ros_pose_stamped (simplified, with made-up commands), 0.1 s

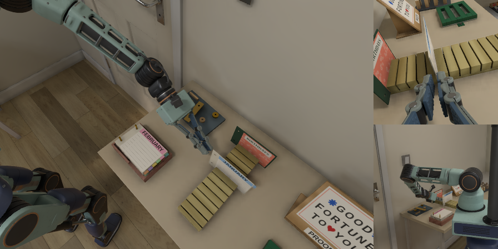R 338 -544 83, -37 -78 -51, -91 41 3, 8. Base. Camera 56 -579 676, 49 17 -86, 35 -94 2
pose: {position: {x: 0.3377, y: -0.5443, z: 0.0826}, orientation: {x: 0.477, y: -0.726, z: 0.258, w: 0.423}}
gripper: {position: 0.0080}
base: {forward: 0.0000, left: 0.0000, turn_left: 0.000}

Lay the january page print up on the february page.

pose: {position: {x: 0.3377, y: -0.5443, z: 0.0826}, orientation: {x: 0.478, y: -0.725, z: 0.258, w: 0.423}}
gripper: {position: 0.0090}
base: {forward: -0.0001, left: -0.0001, turn_left: 0.000}
